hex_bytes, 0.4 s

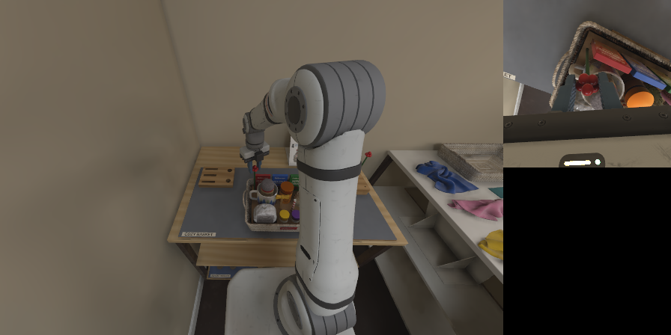R 13 515 518, 1 100 0, 87 -1 49, 30. Base. Camera 748, 0 70 71, 100 0 0

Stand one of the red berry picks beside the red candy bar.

7F57DE917800800800FCD800800800
